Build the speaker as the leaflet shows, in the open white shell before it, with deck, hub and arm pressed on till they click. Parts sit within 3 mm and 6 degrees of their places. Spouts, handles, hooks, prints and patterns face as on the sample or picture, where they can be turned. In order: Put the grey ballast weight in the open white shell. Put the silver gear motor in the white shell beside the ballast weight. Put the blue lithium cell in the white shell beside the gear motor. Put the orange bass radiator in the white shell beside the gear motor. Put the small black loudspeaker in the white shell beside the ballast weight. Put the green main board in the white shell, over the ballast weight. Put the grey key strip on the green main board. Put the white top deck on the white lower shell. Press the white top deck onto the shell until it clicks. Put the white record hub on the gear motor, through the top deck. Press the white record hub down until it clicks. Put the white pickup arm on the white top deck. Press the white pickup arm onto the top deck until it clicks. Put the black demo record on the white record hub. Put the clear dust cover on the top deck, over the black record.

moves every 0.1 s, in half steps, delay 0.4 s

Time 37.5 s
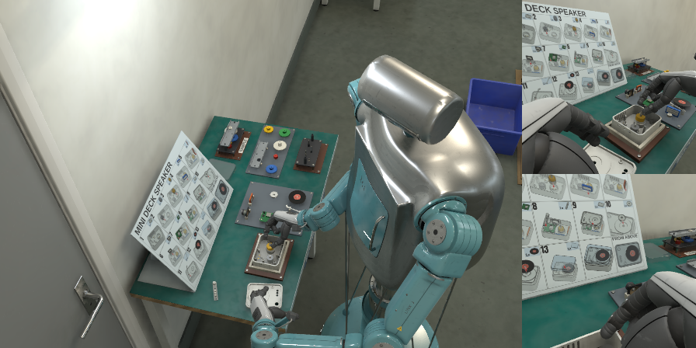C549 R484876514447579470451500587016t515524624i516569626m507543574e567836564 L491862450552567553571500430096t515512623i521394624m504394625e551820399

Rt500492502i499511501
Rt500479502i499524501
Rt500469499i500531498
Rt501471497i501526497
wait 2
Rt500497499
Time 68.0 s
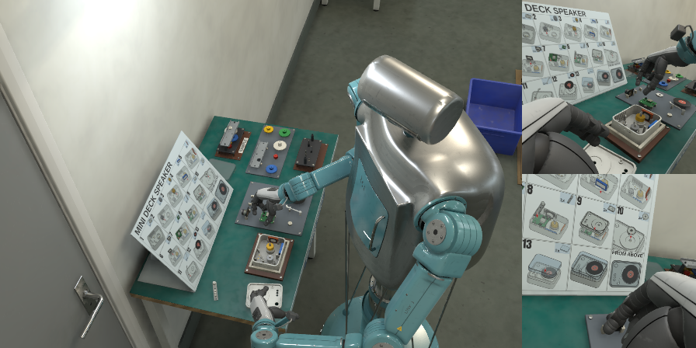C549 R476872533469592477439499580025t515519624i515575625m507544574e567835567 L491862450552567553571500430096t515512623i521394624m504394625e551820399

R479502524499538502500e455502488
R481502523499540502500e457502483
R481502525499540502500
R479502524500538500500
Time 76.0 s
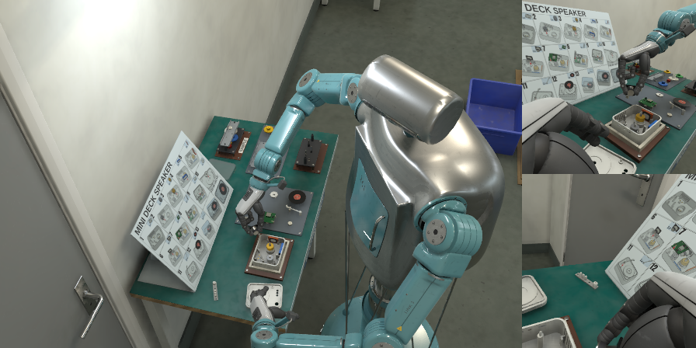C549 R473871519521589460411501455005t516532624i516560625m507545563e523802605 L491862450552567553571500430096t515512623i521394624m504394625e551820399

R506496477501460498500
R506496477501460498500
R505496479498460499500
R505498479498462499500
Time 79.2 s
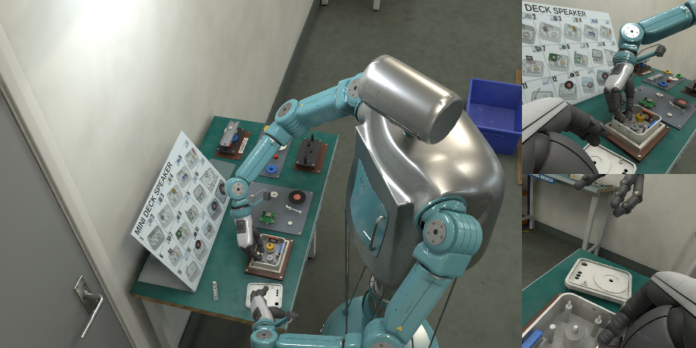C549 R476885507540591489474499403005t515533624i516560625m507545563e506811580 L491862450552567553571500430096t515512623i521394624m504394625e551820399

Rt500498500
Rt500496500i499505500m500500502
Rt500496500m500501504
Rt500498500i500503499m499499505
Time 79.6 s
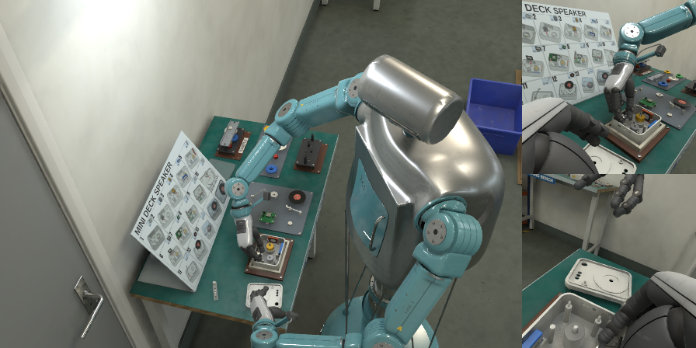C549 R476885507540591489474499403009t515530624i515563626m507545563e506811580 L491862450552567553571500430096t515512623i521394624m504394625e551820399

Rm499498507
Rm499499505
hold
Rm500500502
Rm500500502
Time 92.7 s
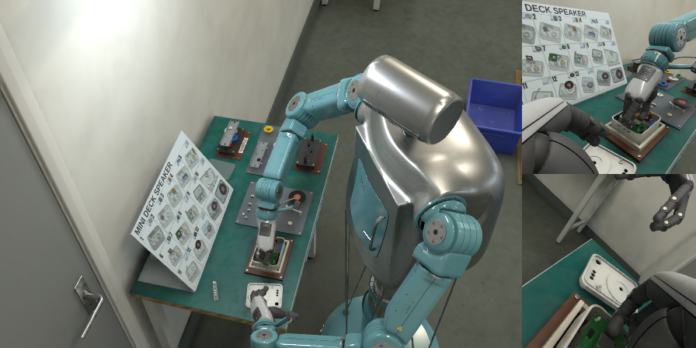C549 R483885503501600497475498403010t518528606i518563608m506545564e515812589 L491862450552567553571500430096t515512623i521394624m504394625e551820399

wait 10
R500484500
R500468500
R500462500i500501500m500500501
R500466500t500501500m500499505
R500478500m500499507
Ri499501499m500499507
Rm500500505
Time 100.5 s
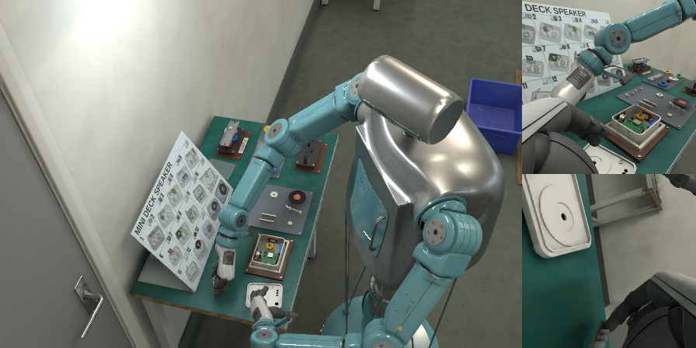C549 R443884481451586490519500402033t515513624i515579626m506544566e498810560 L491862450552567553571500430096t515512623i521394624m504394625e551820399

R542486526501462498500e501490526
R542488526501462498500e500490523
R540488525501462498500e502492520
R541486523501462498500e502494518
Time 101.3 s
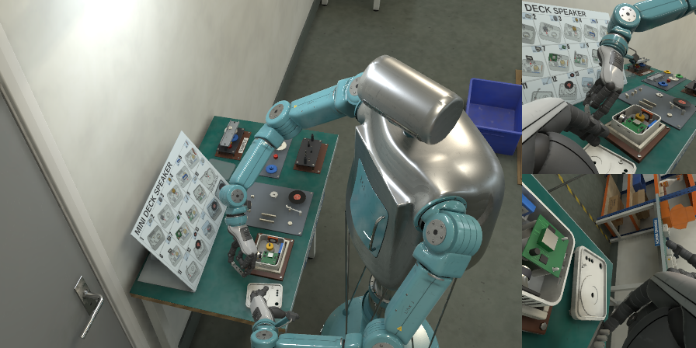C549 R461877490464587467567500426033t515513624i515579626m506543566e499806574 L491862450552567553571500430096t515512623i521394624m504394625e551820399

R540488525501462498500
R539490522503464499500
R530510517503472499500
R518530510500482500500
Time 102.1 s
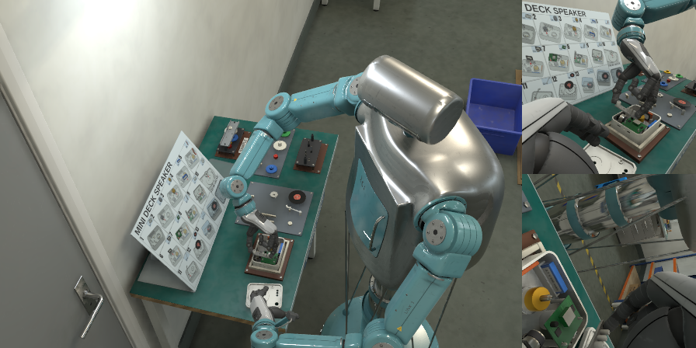C549 R479873500486588454596500471033t515513624i515579626m506543566e499803579 L491862450552567553571500430096t515512623i521394624m504394625e551820399

hold
hold
R500502500496500501500
R500506500494500498500
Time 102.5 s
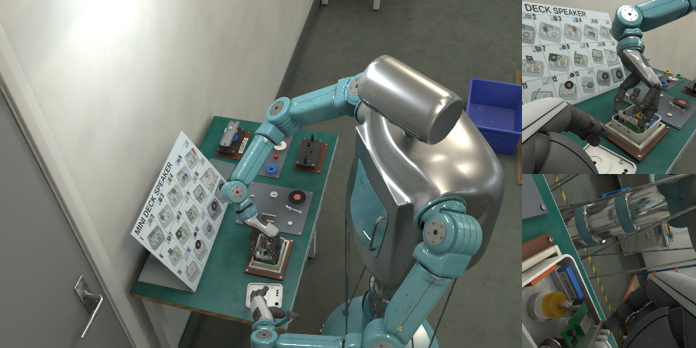C549 R480878500489588453597499475033t515513624i515579626m506543566e500805576 L491862450552567553571500430096t515512623i521394624m504394625e551820399

R499510502496500499500
R498510499
hold
R500502500
hold
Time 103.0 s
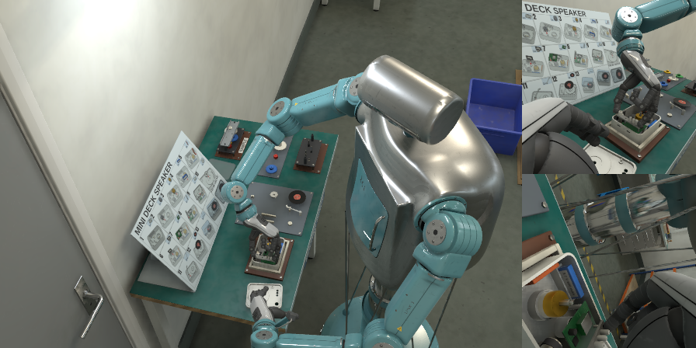C549 R480878500489587452597498475033t515513624i515578626m506543566e500806576 L491862450552567553571500430096t515512623i521394624m504394625e551820399

hold
Rt501505500i500495500m500501500
Rt500502500i500498500m500501500
Rt500499500i500501500m500499500
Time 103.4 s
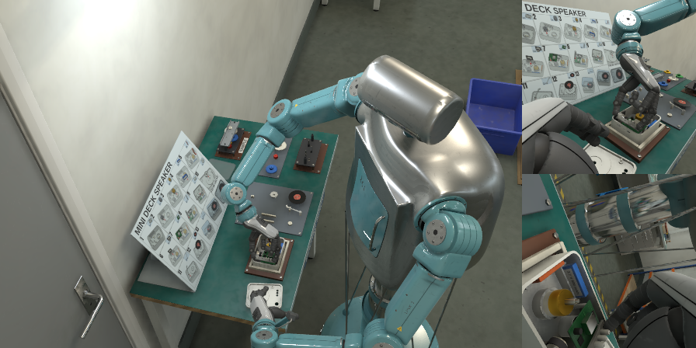C549 R480879500489586451597498475033t515513624i515579626m506543566e500807576 L491862450552567553571500430096t515512623i521394624m504394625e551820399

Rt500498500i500501500m500499500
Rt500497500i500502500
Rt500496500i500504500m500500501
Ri500505500m500500504
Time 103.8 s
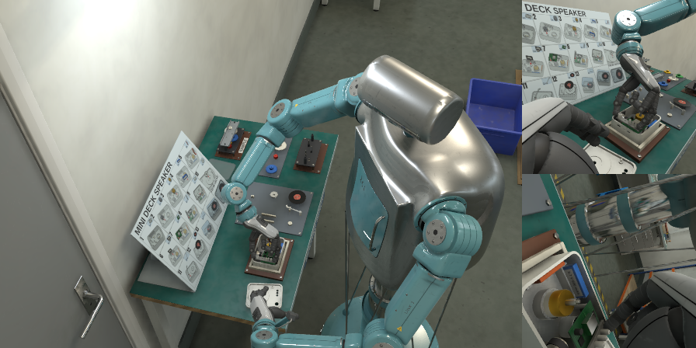C549 R480879500489586451597498475033t515513624i515579626m506544566e500807576 L491862450552567553571500430096t515512623i521394624m504394625e551820399

Rt500498500m500500506
Rm500500506
Rm500500505
hold
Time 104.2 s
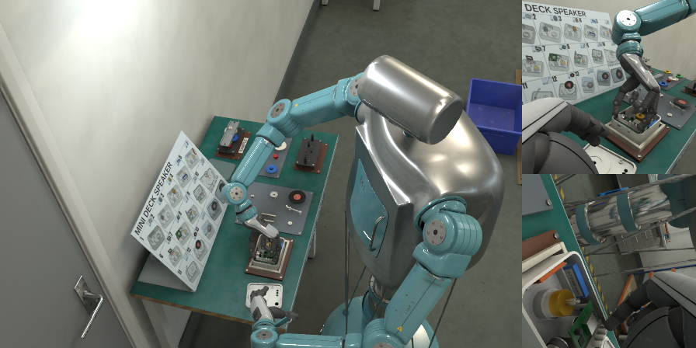C549 R480879500489586451597498475038t515510624i515582626m506543566e500807576 L491862450552567553571500430096t515512623i521394624m504394625e551820399

hold
Rt500494500i500506500m500501501 L496488494
Rt500489500i500512500 L493476489
Rt500484500i500516499 L494482487
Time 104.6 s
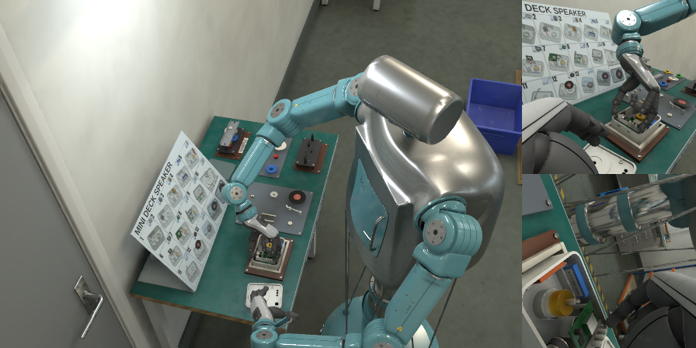C549 R480879500489586451597498475040t515508624i515585626m506543574e500807576 L491862450552567553571500430096t515512623i521394624m504394625e551820399

Rt500487500i500513499 L495496490500502500500
hold
hold
Rt500499500
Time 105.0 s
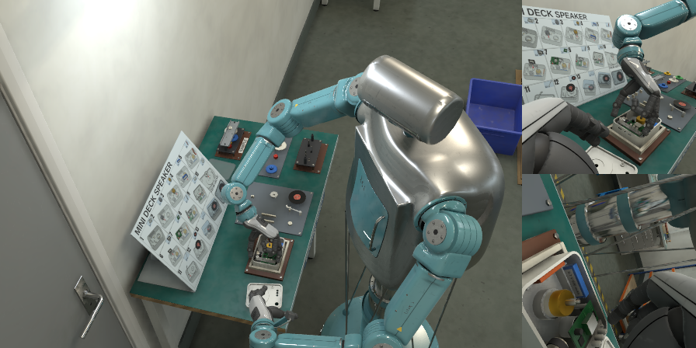C549 R480879500489586451597498475056t515498625i515596626m506544575e500807576 L490859449552567553571500430096t515512623i521394624m504394625e551819398

hold
hold
hold
hold
hold
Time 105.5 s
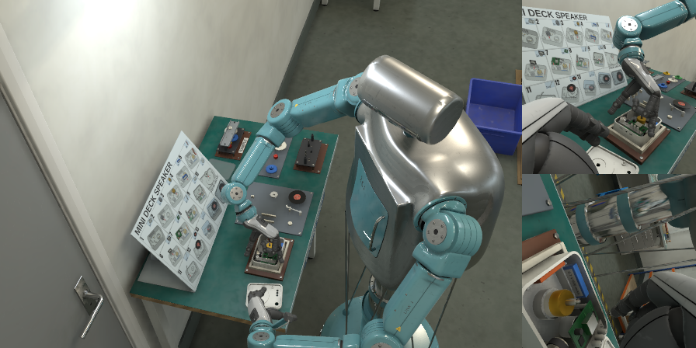C549 R480879500489586451597498475067t515491624i515602625m506544575e500807576 L490860448552567552571500429096t515512623i521394624m504394625e550819398

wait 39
R500498500
R500482500
R501468498501502498500
R500466489507510498500
R500476481512520496500
R502488477517528493500
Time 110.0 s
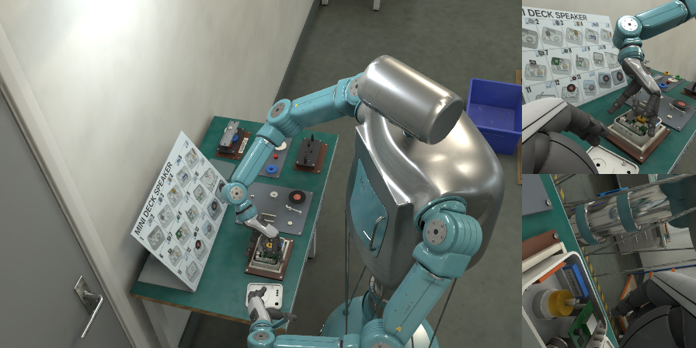C549 R480879500489587451597498475067t515490624i515601625m506544575e500807576 L490860448552567552571500429096t515512623i521394624m504394625e550819398

R500498477517530493500
R501502475518532492500e488492485
R499504474516532491500
R499504474517530489500
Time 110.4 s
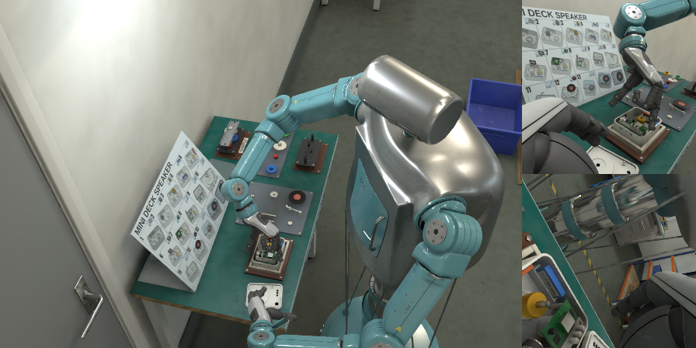C549 R480873497486591460592498462067t515490624i515601625m506544575e499804577 L490860448552567552571500429096t515512623i521394624m504394625e550819398

R501504475517530489500
R498502476515532488500
R498502476515532488500
R498504476514532486500
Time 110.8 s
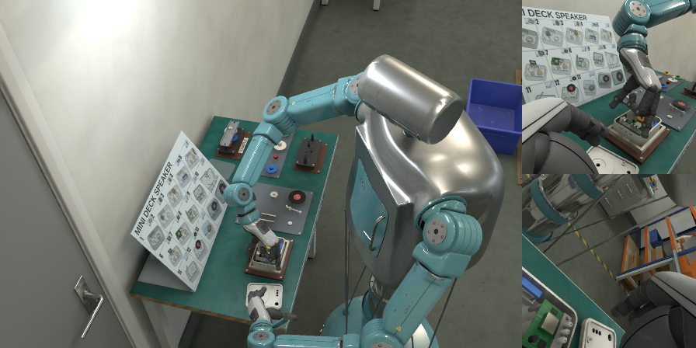C549 R479874493484595473583498444067t515490624i515601625m506544575e497803575 L490860448552567552571500429096t515512623i521394624m504394625e550818398

R498504476514532486500
R496504475512530485500
R495504477510530482500
R498504476510532482500
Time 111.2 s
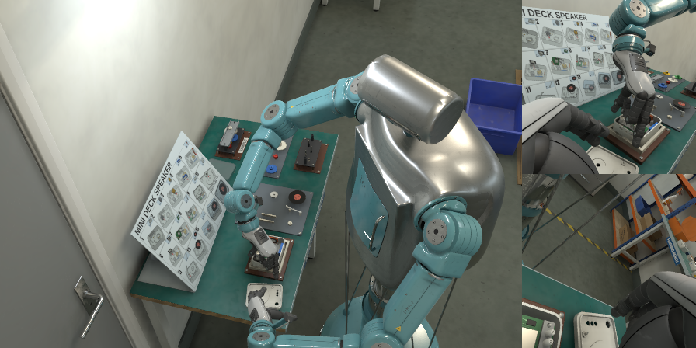C549 R479875488490599489565499424067t515490624i515601625m506544575e495803569 L490860448552567552571500429096t515512623i521394624m504394625e550818398

R497504478510532482500
R495504477508530484500e493498478
R495504479506528483500
R498504487504518489500
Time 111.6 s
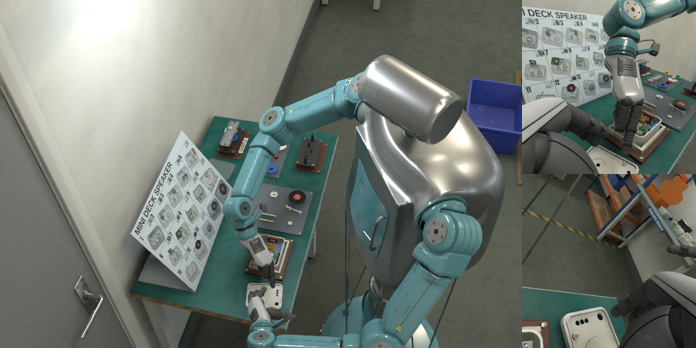C549 R479876484499600498549499413067t515490624i515601625m506544575e494804565 L490860448552567552571500429096t515512623i521394624m504394625e550818398

hold
L500500500
hold
R500500500500502500500
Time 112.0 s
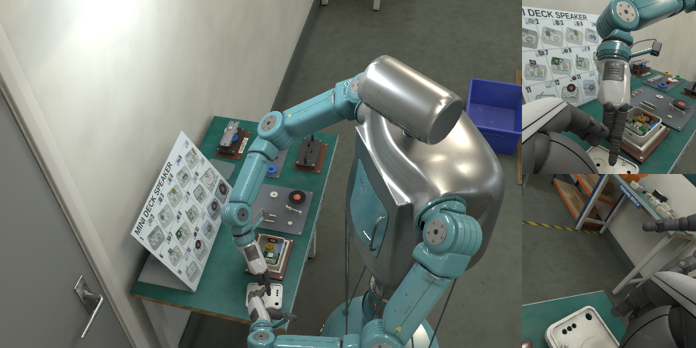C549 R479876479512599503528499404067t515490624i515601625m506544575e493804559 L490860448552567552571500429096t515512623i521394624m504394625e550819398

R499502491503514492500
R498504482503524484500
R495504477502530482500
R495506479502532482500
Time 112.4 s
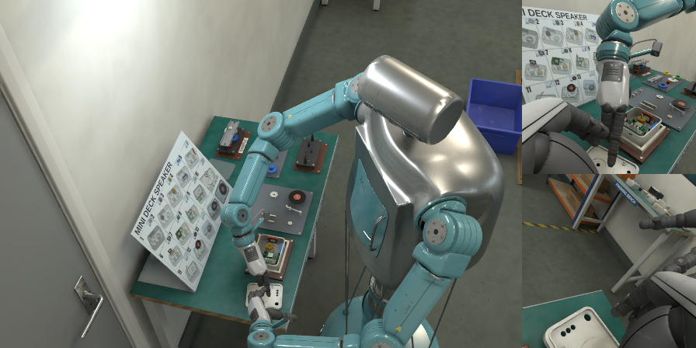C549 R479876479512599503528499404067t515490624i515601625m506544575e493804559 L490860448552567552571500429096t515512623i521394624m504394625e550819398

R496510482502530482500
R495516483502528484500
R498526487500518489500
R500530494499508496500
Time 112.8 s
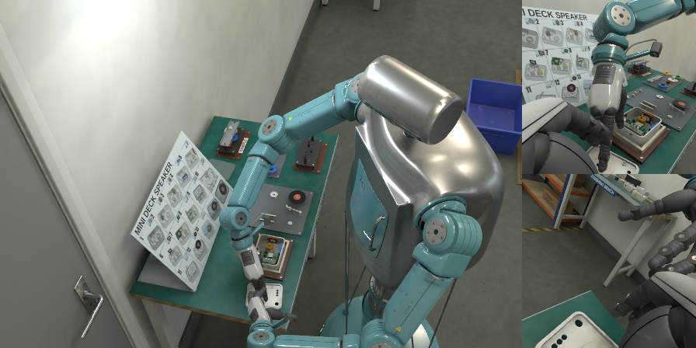C549 R479877476523597502511499401067t515490624i515601625m506544575e494805557 L490860448552567552571500429096t515512623i521394624m504394625e550819398

R500520500
R500508500500500500500
hold
R500500500
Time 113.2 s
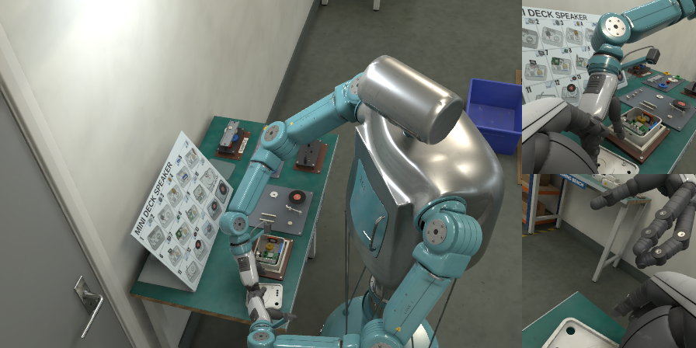C549 R479881472533594498494500400067t515490624i515601625m506544575e496808553 L490860448552567552571500429096t515512623i521394624m504394625e550819398

R500500500
R500510500
R500520500
R500526500
R500524500
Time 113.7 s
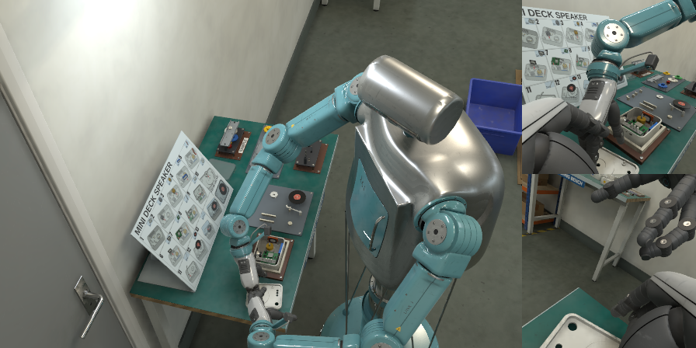C549 R479883472534594498494500400067t515490624i515601625m506544575e497810552 L490860448552567552571500429096t515512623i521394624m504394625e550819398

R500522500
R500516500
R500508500
hold
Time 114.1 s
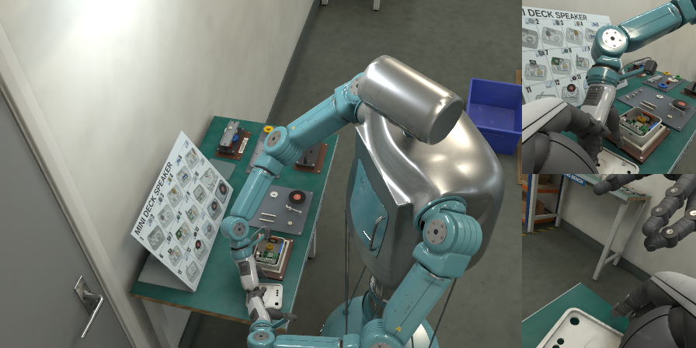C549 R478887472534594498494500400067t515490624i515601625m506544575e498811550 L490860448552567552571500429096t515512623i521394624m504394625e550819398

hold
Rt500504500i500498500
Rt500506500i500496500
Rt500506501i500497500
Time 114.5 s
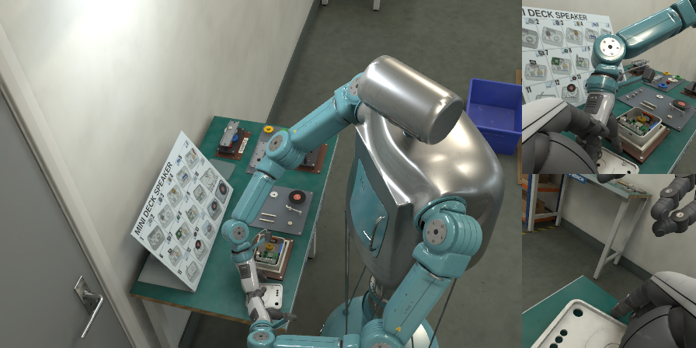C549 R479890472534594498494500400067t515490624i515601625m506544575e499813548 L490860448552567552571500429096t515512623i521394624m504394625e550819398

hold
Rt500500501i500505499
Rt500505502i500498501m500500498
Rt500511502i500491502m500500497
Rt500515502i500487502m500500497
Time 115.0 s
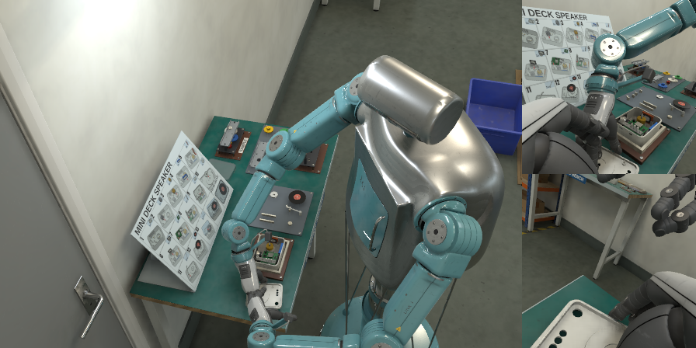C549 R478890472534594498494500400060t515494624i515595627m506544575e499812548 L490860448552567552571500429096t515512623i521394624m504394625e550819398

Rm500500497
Rm500500497
Rt500511501i501489501m500500497
Rm500500497
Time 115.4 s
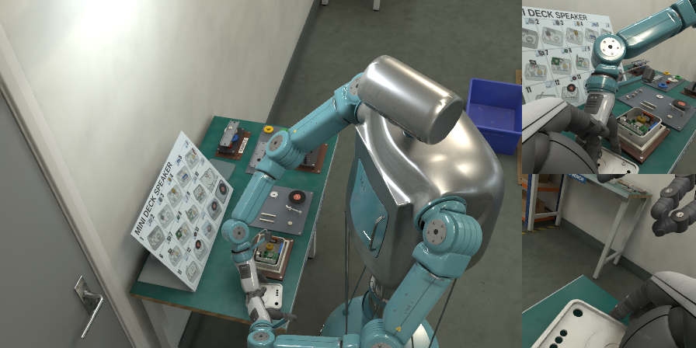C549 R478890472534594498494500400057t515497626i515595627m506544573e499812548 L490860448552567552571500429096t515512623i521394624m504394625e550819398

Ri501488501m500500497
R500498500t500513501m500500497
R500484500
R499464502500502500500t501513501i500488501m500500497e485482524
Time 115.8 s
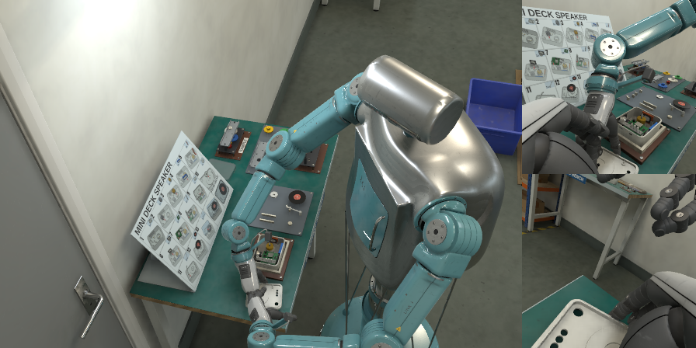C549 R478890472534594498494500400055t515499626i515594627m506544569e499812548 L490860448552567552571500429096t515512623i521394624m504394625e550819398

R500446506498510499500e481472548
R502442513498518499500
R503458522500528500500m500501498
R503478527501534498500
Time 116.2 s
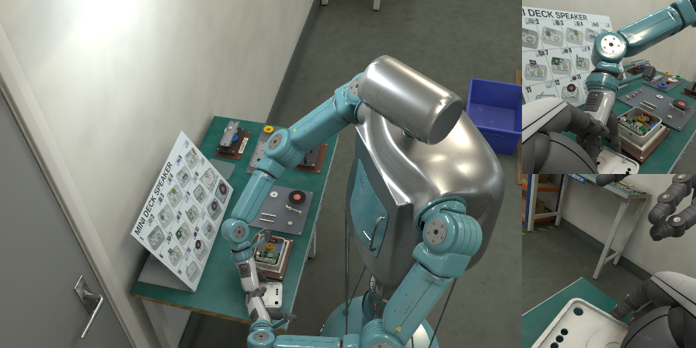C549 R478888472533594498494500400054t515499626i516594627m506544566e499812549 L490860448552567552571500429096t515512623i521394624m504394625e550819398

R504490529501536498500
R504492529500538500500
R504492529498538499500
R507492528499538497500
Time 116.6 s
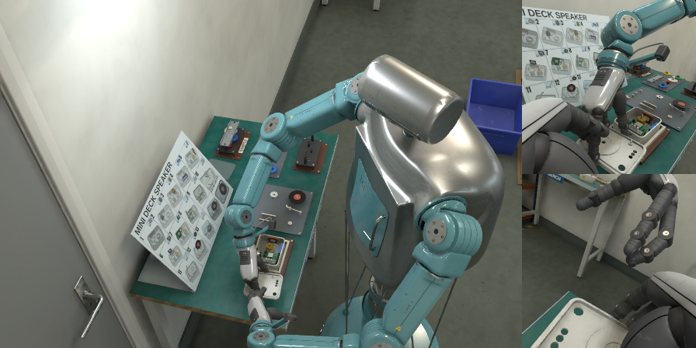C549 R479878476532594493478500402055t515499625i515593627m506545563e495806561 L490860448552567552571500429096t515512623i521394624m504394625e550818398

R505492527501538498500
R505492527500538500500
R505492527500538500500
R504494529500538500500
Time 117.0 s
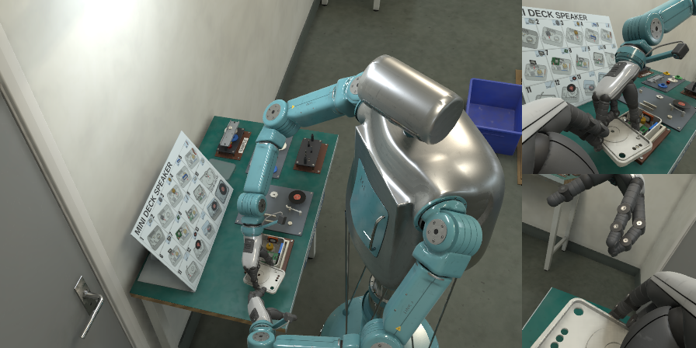C549 R480876482529594483449500414055t515499625i515593627m506545562e498804575 L490860448552567552571500429096t515512623i521394624m504394625e550818398

R503494529500538500500
R503492529500536500500
R503492527500536500500
R505492527500538500500
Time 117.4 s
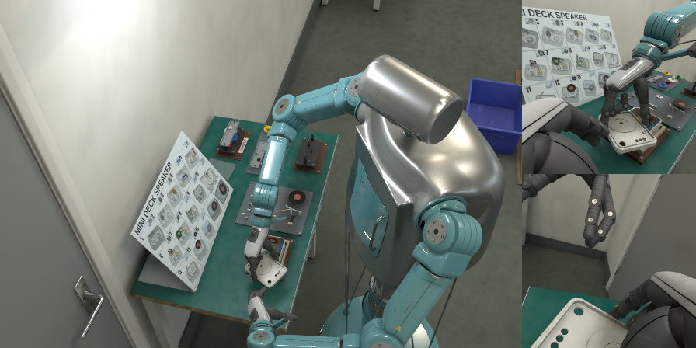C549 R480874487524594476430500428055t515499625i515593627m506545562e504807582 L490860448552567552571500429096t515512623i521394624m504394625e550818398

R505494527500538500500e537518515
R505494527500538500500e532516511
R505492527500538500500e531516509
R505492527502536501500
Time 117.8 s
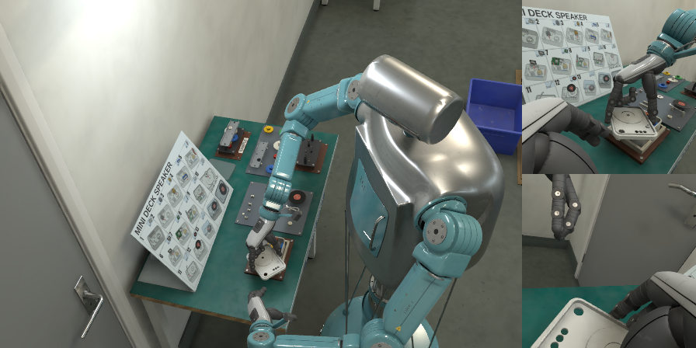C549 R481873493517594470413500450055t515499625i515593627m506545562e514812588 L490860448552567552571500429096t515512623i521394624m504394625e550818398

R505492527502536501500
R506492525500538500500
R506494525500538500500
R504494525500536500500
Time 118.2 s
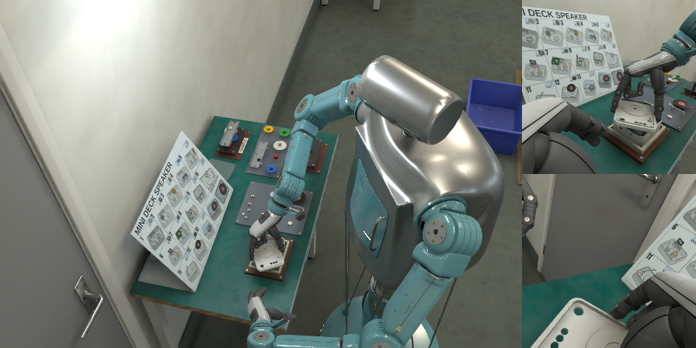C549 R482871499508594467403500476055t515499625i515593627m506545562e521816591 L490860448552567552571500429096t515512623i521394624m504394625e550819398

R504492525500536500500
R506496525502536501500
R504516518502526501500
R503534510500514500500
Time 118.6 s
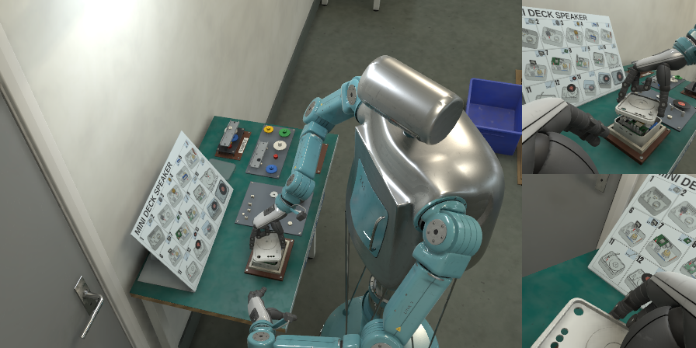C549 R482869504499594466400500503055t515499625i515593627m506545562e528819591 L490860448552567552571500429096t515512623i521394624m504394625e550819398

R501532504500506500500e506504494
R502520501e499502496
R500510500e499500497
hold
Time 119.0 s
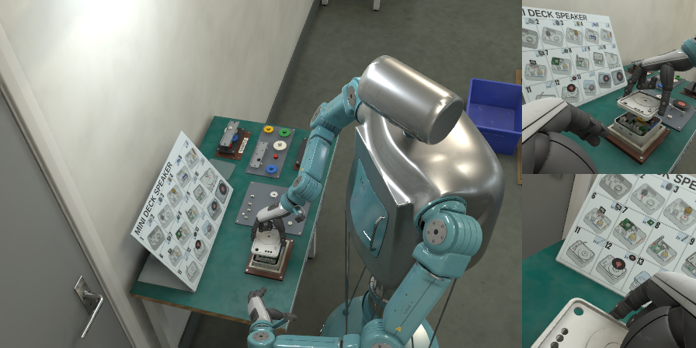C549 R483871509491594467403500525055t515499625i515593627m506545562e533823589 L490860448552567552571500429096t515512623i521394624m504394625e550819398

hold
hold
R500506500503500499500
R500512500504502499500
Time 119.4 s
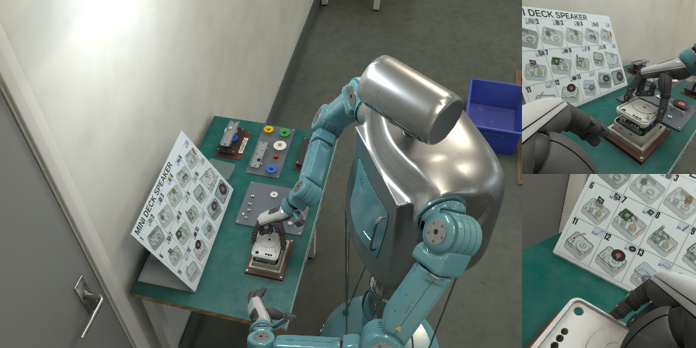C549 R483875509491594467404500526055t515499625i515593627m506545562e534824588 L490860448552567552571500429096t515512623i521394624m504394625e550819398

R498516499
R500518500503500499500
R500520500
R500520500
hold
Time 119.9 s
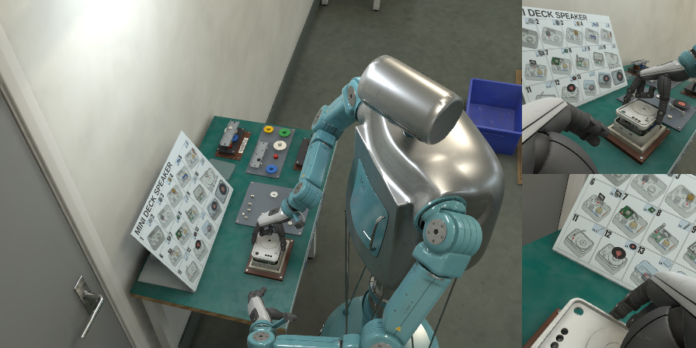C549 R483876509491595469404500527055t515499625i515593627m506545562e534824587 L490860448552567552571500429096t515512623i521394624m504394625e550819398

R500504500
hold
hold
Rt500509501i500491501
